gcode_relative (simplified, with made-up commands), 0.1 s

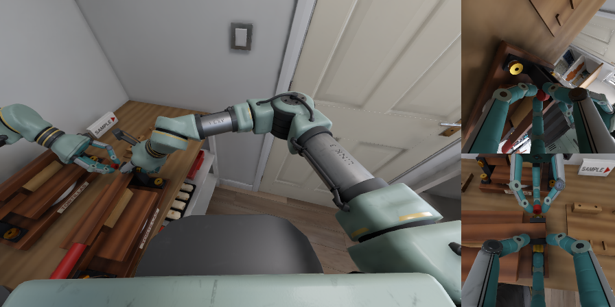R 396 302 144, 12 71 -70, 80 -49 -36, 32, tips 0 -24 147, 21 12 147, -21 12 147. L 411 403 122, -11 -67 -73, 83 -47 31, 14, tips 0 17 146, 9 -5 144, -15 -10 146. Base. Camera 103 3 556, 64 -1 -77, -1 -100 0

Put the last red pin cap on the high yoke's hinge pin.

T1 G91 G1 X0.0 Y0.0 Z0.0 A0.0 B0.0 C0.0 S31.1
T2 G91 G1 X-0.4 Y-1.9 Z-0.3 A0.2 B0.0 C0.2 S0.0
